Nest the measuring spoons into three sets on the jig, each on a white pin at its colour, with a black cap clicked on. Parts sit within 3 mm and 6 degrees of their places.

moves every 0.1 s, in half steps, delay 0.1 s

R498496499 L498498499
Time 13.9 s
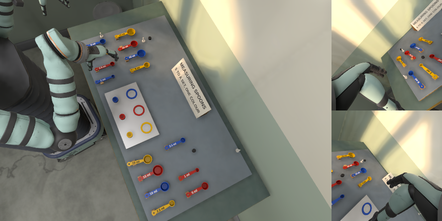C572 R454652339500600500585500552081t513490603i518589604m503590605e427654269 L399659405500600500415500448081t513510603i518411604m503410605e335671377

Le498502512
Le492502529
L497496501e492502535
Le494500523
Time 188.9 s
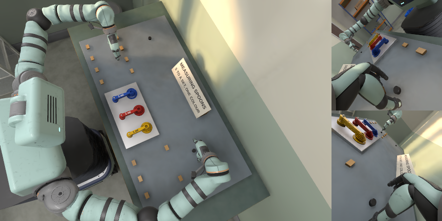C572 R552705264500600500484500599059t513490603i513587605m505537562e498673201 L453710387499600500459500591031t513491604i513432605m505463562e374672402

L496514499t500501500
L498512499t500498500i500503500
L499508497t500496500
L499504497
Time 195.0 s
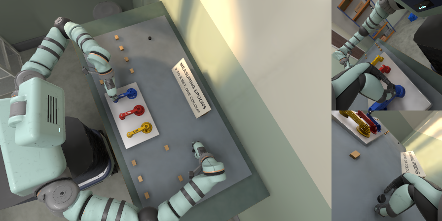C572 R552715264500600500484500599019t513517605i513559605m505536562e498678200 L456703325501600498459502591005t513473604i513447605m505462553e399679398

Rm500500501
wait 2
Lt501495499i501505499
Lt499500500i500501500
Lt500501500i500499500
Lt500502500i500498500
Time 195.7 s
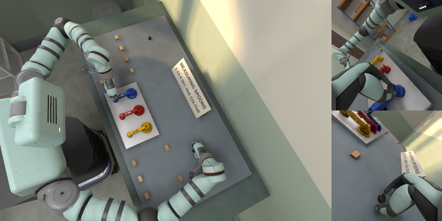C572 R552715264500600500484500599019t513517604i513561605m505536563e498678200 L456703325501600498459502591006t513473604i513447605m505462553e399679398

Lt500502500i500498500
Lt500503500i500497500
Lt500509500i500492500m500501504
Lt500511500i500491500m500500505
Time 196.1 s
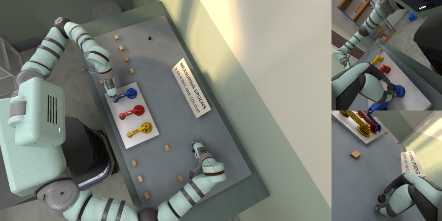C572 R552715264500600500484500599019t513517604i513561605m505536563e498678200 L456703325501600498459502591010t513476604i513444605m505462553e399679398

Lm500500505
Li500496500m500500505
Lm500500504
Lm500501504
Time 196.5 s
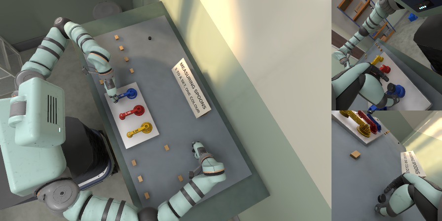C572 R552715264500600500484500599019t513517604i513561605m505536563e498678200 L456703325501600498459502591024t512486604i513435605m505463559e399679399

L498492499
L498484499
L494480506
L488482515502500501500
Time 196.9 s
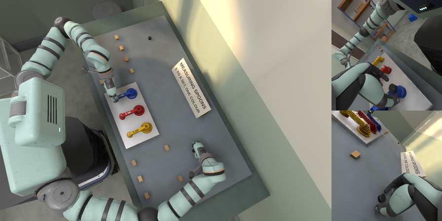C572 R552715264500600500484500599019t513517604i513561605m505536563e498678200 L456702325501600498459502591025t512487604i513435605m505464562e400678398

L486486521504500501500
L487490523
L489496517
L492500510
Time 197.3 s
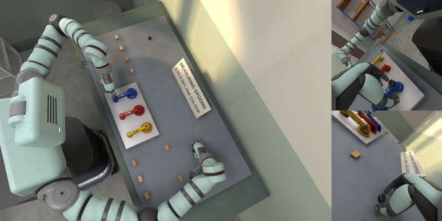C572 R552715264500600500484500599019t513517604i513561605m505536563e498678200 L454699330500600499459501591025t512487604i513435605m505464562e395676400

L496500505502500501500
hold
hold
hold
hold
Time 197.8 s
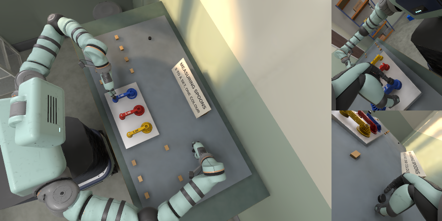C572 R552715264500600500484500599019t513517604i513561605m505536563e498678200 L453700331500600500459500591025t512487604i513435605m505464562e394675400

L498500499
L498504499
L497506501
L497508501
L497512501
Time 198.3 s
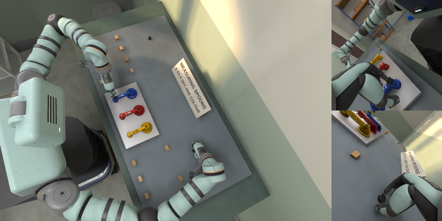C572 R552715264500600500484500599019t513517604i513561605m505536563e498678200 L453701331500600500459500591025t512487604i513434605m505464562e393676400

L499518504
L499520504
L499522504
L499516504
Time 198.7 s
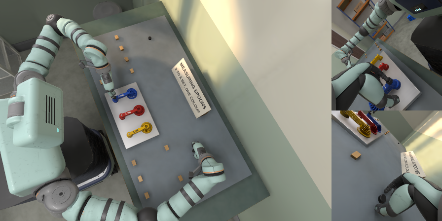C572 R551715263500600500484500599019t513517604i513561605m505536563e498678200 L453701331501600499459502591025t512487604i512434605m505464562e392677400

L499496502
L500476500
L499472497i500501501
hold
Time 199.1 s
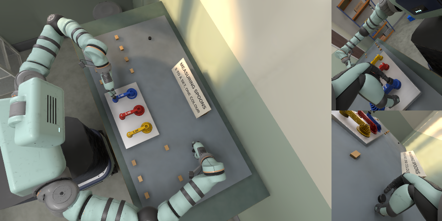C572 R552715264499600500484500599019t513517605i513561605m505536563e498678200 L453700331500600499459501591025t512487604i513434605m505464562e394676400

Rt499501500
hold
Rt500503500i500498500 Lt500498500i500504499
Rt500505500i500496500 Li500505499
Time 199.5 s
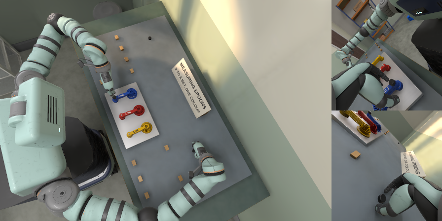C572 R552715264500600500484500599018t512518604i513561605m505536563e498678200 L453698331500600500459500591025t512487604i513435606m505464562e394675400

Rt500505500i500496500 Lt501494500i501508499m500500498
Rt500505500i500496500 Lt500497500i500501500m500499500
Rt500504500i500496500 Lt500497500i500503500
Rt500504500i500496500 Lt499500500i500498500m500500501
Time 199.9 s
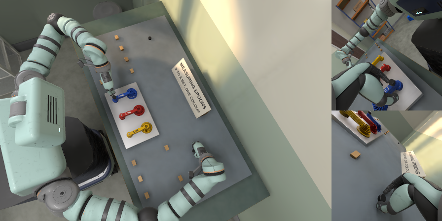C572 R552715264500600500484500599011t513523604i513557605m505536563e498678200 L453698331500600500459500591018t513483604i513440605m505463562e394675400

Rt500504500i500496500
Rt500504500i500495500 Li500498500
Rt500501500i500499500
Rt501505498i501495498m500500499
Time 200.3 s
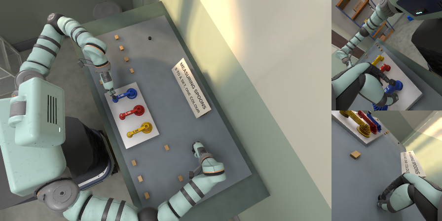C572 R552715264500600500484500599006t513526605i513554606m505536563e498678200 L453698331500600500459500591019t512482604i513439605m505464562e394675400

Rt501509497i501491497m500500497
Rt501511497i501490497
R498496499i501490497m500500497 L499496502
R498486499m500500497 L503494510
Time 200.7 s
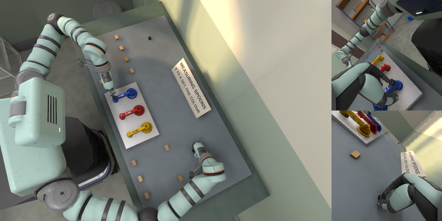C572 R552715264500600500484500599005t513527604i513553605m505536560e498678200 L453698331500600500459500591019t512483604i513439605m505464562e394675400

R496474501 L509492522
R491452501m500500497 L522494546500498500500
R484434503 L535496568501492498500
R463430508500496500500 L546498580501482496500
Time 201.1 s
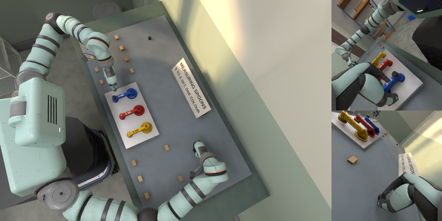C572 R551708264500600500484500599005t513527604i513553605m505537557e498675200 L457697339500600500457500590019t512483604i513439605m505464562e393674400

R440440513500492500500t500510497m500500498 L552498587504474495500t501500500
R419462518500490500500 L556498592505472493500
R406482524502490501500 L555496594505470493500
R400494524501490503500m500501498 L553498595506470494500
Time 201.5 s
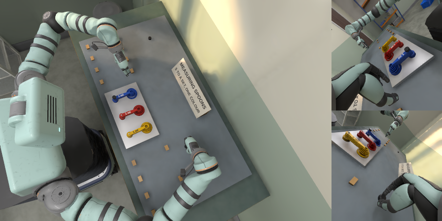C572 R537697267501600500478500598005t513527604i513553605m505537555e496670194 L469697358503600502441501581019t513483604i513439605m505464562e390673401

R398496523499488502500 L551498595506470494500
R398498525501488503500 L548496596506470494500
R398498525501488503500 L546496597506470494500
R398498523501488503500 L543496598508470494500
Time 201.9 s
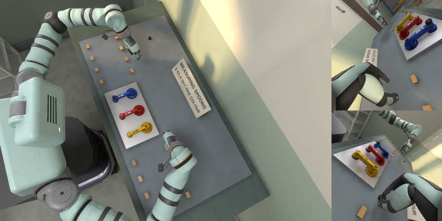C572 R518697272501600500471500596005t512527604i513553605m505538553e494671188 L479697377505600505427500568019t513483604i513439605m505464562e391673400

R398498523501488503500 L543496598508470494500
R398498523501488503500 L541498598508470496500
R401498522501490503500 L539500599508472496500
R412498520499492502500 L536510596508476496500
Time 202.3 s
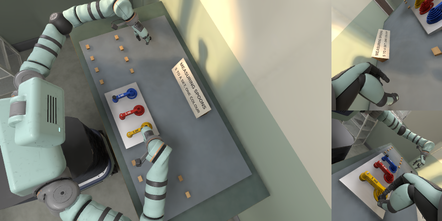C572 R493697278500600500463500593005t512527604i513553605m505538553e493671187 L490698402506599511412500548019t513483604i513439605m505464562e397673399

R424498517500494500500e508500518 L533524586508478496500
R438502514502496501500e507500515 L525538560505486498500
R452504508 L514544533503494497500
R473506505 L506536513
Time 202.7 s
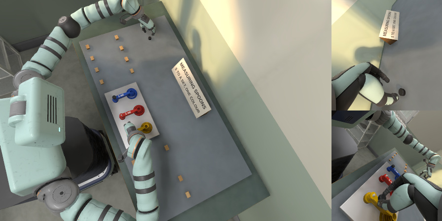C572 R478698281500600500459500591005t512527604i513553605m505538553e495671190 L496705419506599515407500537019t513483604i513439605m505464562e406675396

R487506502 L501520503503498499500
L499508497
R498500499
hold
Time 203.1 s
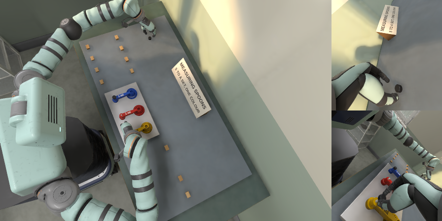C572 R475699282500600500459500591005t512527604i513553605m505538553e495672191 L497709420506598516406500535019t513483604i513439605m505464562e406678396

hold
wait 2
R499498497
R499498496 L497496497
hold
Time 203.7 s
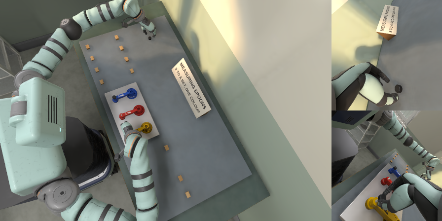C572 R475700282500600500459500591005t512527604i513553605m505538553e495672191 L497710420506598516407500535019t513483604i513439605m505464562e406678396

hold
hold
R499502497502500501500 L497506497
R499508497503500503500 L499514497
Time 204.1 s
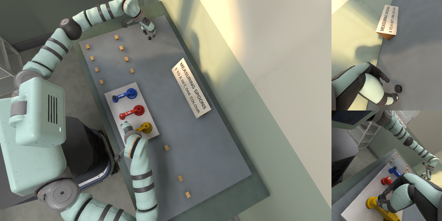C572 R476700282500600500459500591005t512527604i513553605m505538553e495672191 L497710420506598516407500535019t513483604i513439605m505464562e406678396

R499512497 L499518497
R499512497 L499518497
R499506497 L496514499
R499502497 L496506499
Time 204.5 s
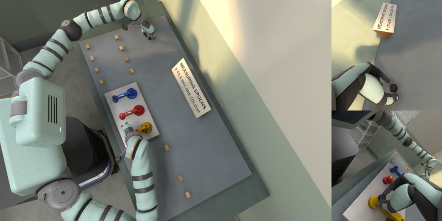C572 R476702281498600501459498591005t512527604i513553605m505538553e495674190 L497714420506598516407500536019t513483604i513439605m505464562e406680396

R498500499 L499500497
hold
hold
hold
Rt501505499i501495499
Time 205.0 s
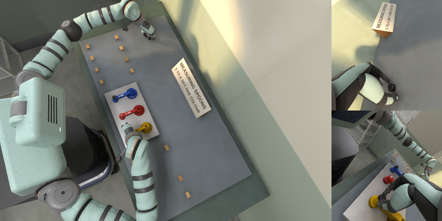C572 R476703281498600501459498591005t512527604i513553605m505538553e495674190 L497715420506598516407500535019t513483604i513439605m505464562e406681396

Rt499500500i500499500
Rt500499500i500501500
Rt500498500i500502500
Rt500498500i500502500
Rt500497500i500503500
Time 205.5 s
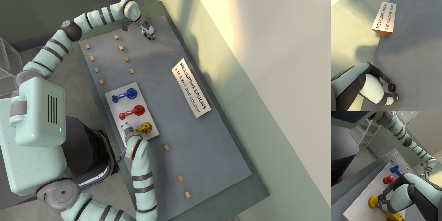C572 R476703281498600501459498591008t512525605i513555605m505538553e495674190 L497715420506598516407500535019t513483604i513439605m505464562e406681396

Rt500491500i500508500m500499503
Rt500489500i500510500m500499506
Rm500499506
Rm500500505
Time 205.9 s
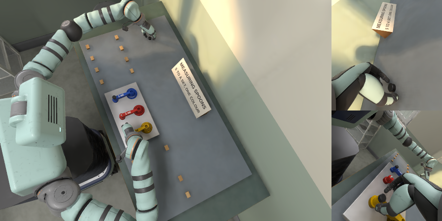C572 R476703281498600501459498591021t512517605i513563605m505536557e495674190 L497715420506598516407500535019t513483604i513439605m505464562e406681396

Ri500501500m500500504
hold
hold
hold
R499494497
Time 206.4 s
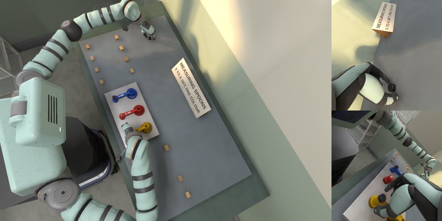C572 R476703281498600501459498591025t512513605i513566605m505536562e495674190 L497715420506598516407500535019t513483604i513439605m505464562e406681396

R499486497
R501480492
R504480482499500497500
R506486477
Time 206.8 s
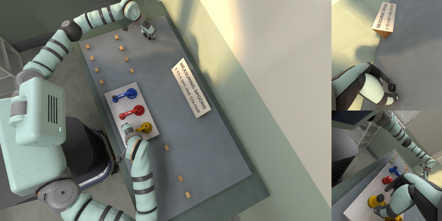C572 R476700280499600501459498591025t512513605i513566605m505536562e494673189 L497715420506598516407500535019t513483604i513439605m505464562e406681396

R509492476498500499500
R507496481
R502500488
R501500492
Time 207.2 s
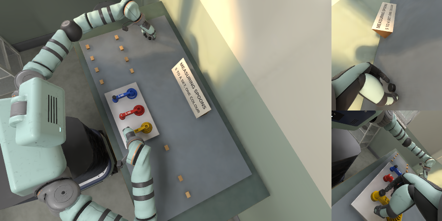C572 R478699276499600500459499591025t512513605i513566605m505536562e492671185 L497715420506598516407500535019t513483604i513439605m505464562e406681396

hold
hold
hold
R498500499
R500502500
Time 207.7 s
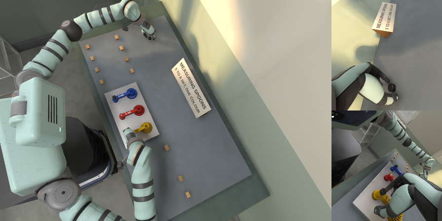C572 R478700275499600500459500591025t512513605i513566605m505536562e492671184 L497715420506598516407500535019t513483604i513439605m505464562e406681396

R500504500
R499506497
R499508497
R499514497
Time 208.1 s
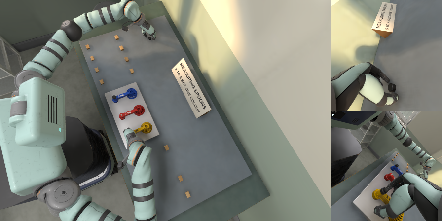C572 R478701276499600500459499591025t512513605i513566605m505536562e492672184 L497715420506598516407500535019t513483604i513439605m505464562e406681396

R501520496498500499500
R501522496
R501522496
R503516497
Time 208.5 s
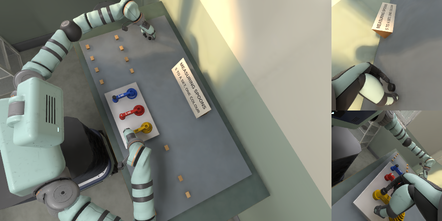C572 R478702276499600502459498591027t512513605i512569605m505536562e491673183 L496715420506598516406500535019t513483604i513439605m505464562e406681396

R501494496i501494501
R499474497i501493501
R498472499i501493500 Lt500499500
Ri500499500
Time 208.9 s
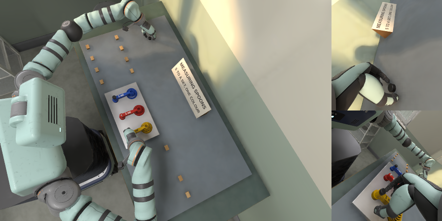C572 R479699275499600501459499591025t512513605i513565606m505536562e492672184 L497715420506598516407500535019t513483604i513440605m505464562e406681396

Lt499499500
Ri500502500
Rt501498500i500503500 Lt500498500i500502500
Rt501493500i500508500 Lt500496500i499504500
Rt501487500i500513500 Lt500496500
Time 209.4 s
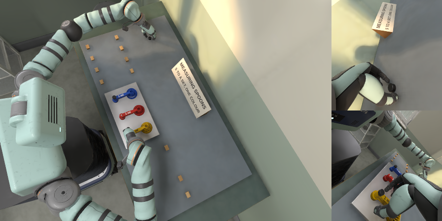C572 R478698275500600500459500591026t513512605i513566606m505536562e492671184 L497715420506598516407500536017t513481604i513440605m505464562e406681396

Rt500483500i500516500 Lt500496500i500504500
Rt500482498i500517498 Lt500496500i500505500
Rt500488498 Lt500496500
Li500505500
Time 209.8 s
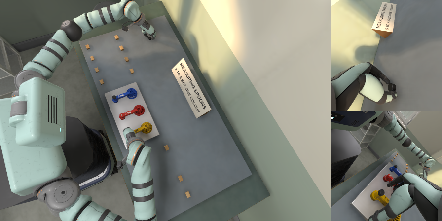C572 R478698275500600500459500591055t513493604i513586605m505536562e492671184 L497715420506598516407500535010t513476604i513445605m505464562e406681396

Lt500497500i501505500
Lt500501500i500502500
Lt500496499i500504499
Lt501492498i501507498m500500498
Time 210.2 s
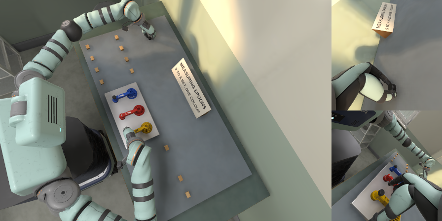C572 R478698275500600500459500591061t513489603i513589604m505536562e492671184 L497715420506598516407500535008t513476605i513448606m505464562e406681396

Lt501488497i501509497m500500497
R499496497 L496494499t501490497
R505488493 L496484499t501489497i502511497m500500497
R512476485 L497470497
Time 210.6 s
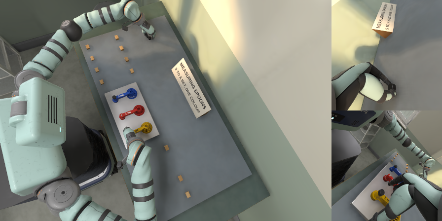C572 R478698275500600500459500591061t513489603i513589604m505536562e492671184 L497715420506598516407500535005t513474604i513448605m506464560e406681396

R526462469 L497448490m500500497
R540454455 L495430479500502500500
R542452453 L488428455500508500500
R536458458 L482442432500512500500i501510496m500500497
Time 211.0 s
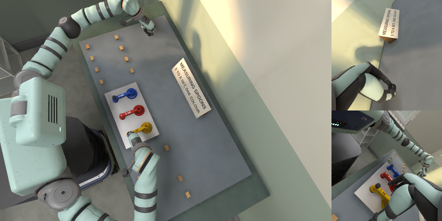C572 R486690268500600500459500591061t513489603i513589604m505536562e488667179 L496703417507598516407500537005t513474604i513449606m506463557e406676396

R525470471 L478466413500516500500
R514480484 L474486399498522499500
R505490491 L474496395498524499500
L473498392497524501500m500499499
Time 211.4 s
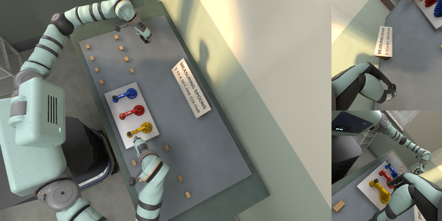C572 R491684263500600500459500591061t513489603i513589604m505536562e486664176 L492697397509598516413500549005t513474604i513449605m506463554e399673399

L473498392497524501500
L472498394499524502500
L470500394499524502500
L470500394498524499500e510502497
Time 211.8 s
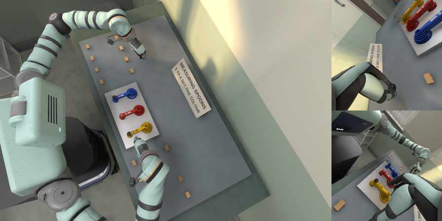C572 R491684262500600500459500591061t513489603i513589604m505536562e485664176 L486697374511598514423499564006t513474604i513449605m506462553e396674399

R498496499 L468498395498524499500
L468498395497524501500
L468498395497524501500
L468498395498524499500
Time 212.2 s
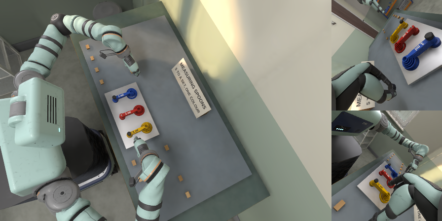C572 R491684262500600500459500591061t513489603i513589604m505536562e485664176 L480697351513598512435500576006t513474604i513449605m506462553e398674399

L466498394498524499500
L466498394497524501500
L465498396497522501500
L466498401500520500500
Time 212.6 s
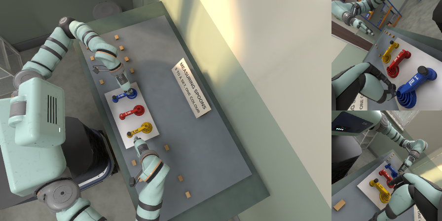C572 R491684262500600500459500591061t513489603i513589604m505536562e485664176 L473697328515598509449500586006t513474604i513449605m506462553e407675396

L469496408500516500500
L474498418498510499500
L479500435498506499500
L483502452
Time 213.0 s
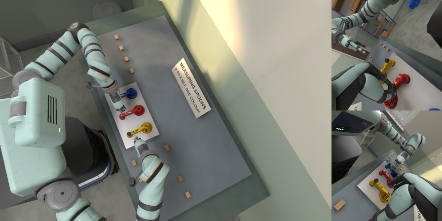C572 R491684262500600500459500591061t513489603i513589604m505536562e485664176 L467697309516598508458500591006t513474604i513449605m506462553e419676389

L489506471
L494508487
L497506497
hold
